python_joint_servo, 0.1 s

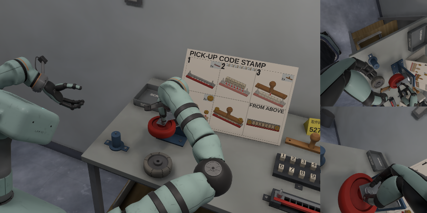R joints 108 68 -68 90 114 -77 38, 639 -168 985, 0 -1 -100, 84 55 -1, 9, tips 12 24 104, 13 55 105, 6 36 59. L joints 83 76 -35 117 126 -69 -164, 538 94 1065, 41 -91 0, 0 0 100, 45, tips 13 -11 104, 18 -68 105, 4 -68 105. Torso joints 121. Base. Camera -156 -493 1682, 74 31 -60, 41 -91 3
right.servo_j([1.876, 1.187, -1.190, 1.572, 1.992, -1.347, 0.658])
right.gripper.move(0.009)
right.move_thumb(0.012, 0.024, 0.104)
right.move_index(0.013, 0.055, 0.105)
right.move_middle(0.006, 0.036, 0.059)
left.servo_j([1.456, 1.332, -0.611, 2.044, 2.192, -1.199, -2.862])
left.gripper.move(0.045)
left.move_thumb(0.013, -0.011, 0.104)
left.move_index(0.018, -0.068, 0.105)
left.move_middle(0.004, -0.068, 0.105)
torso.move(0.121)
base.move(0.000, 0.000, 0.000)

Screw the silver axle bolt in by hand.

right.servo_j([1.789, 1.110, -1.053, 1.362, 2.308, -1.471, 0.065])
left.servo_j([1.455, 1.332, -0.610, 2.044, 2.192, -1.199, -2.863])
left.move_thumb(0.014, -0.011, 0.104)
